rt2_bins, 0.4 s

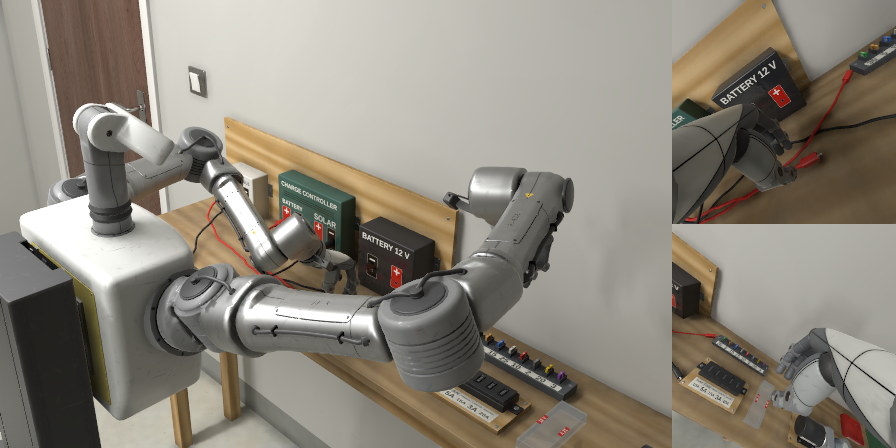R 545 -448 1199, 0 0 -100, 100 0 0, 25, tips 15 30 134, 26 71 135, 7 71 135, -11 44 71. L 587 16 927, 4 -4 -100, -100 -5 -4, 26, tips 15 -30 134, 26 -71 135, 7 -72 135, -11 -44 71. Base. Camera -428 -1021 1859, 62 64 -45, 72 -69 1

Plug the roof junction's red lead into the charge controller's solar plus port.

0 128 128 128 128 128 128 194 128 128 128 128 128 128 128 128 128 128 128 128 131 128 119 128 130 127 192 128 128 128 128 128 128 128 128 128 128 128 128 128 128 128
